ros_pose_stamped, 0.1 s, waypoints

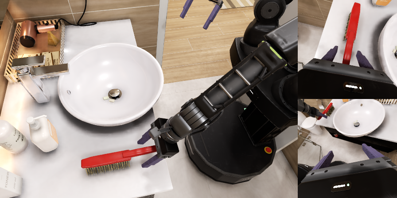R 358 -236 1017, 54 41 -74, 55 -83 -6, 110. L 663 231 855, 53 0 -85, 0 -100 0, 72. Camera 708 469 1535, -13 -55 -82, -98 20 2
right_pose: {position: {x: 0.3584, y: -0.2364, z: 1.0172}, orientation: {x: -0.896, y: -0.259, z: -0.337, w: 0.130}}
right_gripper: {position: 0.1100}
left_pose: {position: {x: 0.6630, y: 0.2312, z: 0.8546}, orientation: {x: 0.962, y: 0.000, z: 0.274, w: 0.001}}
left_gripper: {position: 0.0720}

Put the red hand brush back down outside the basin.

right_pose: {position: {x: 0.3583, y: -0.2363, z: 1.0172}, orientation: {x: -0.896, y: -0.259, z: -0.338, w: 0.130}}
left_pose: {position: {x: 0.6487, y: 0.2309, z: 0.8833}, orientation: {x: 0.961, y: 0.000, z: 0.277, w: 0.001}}
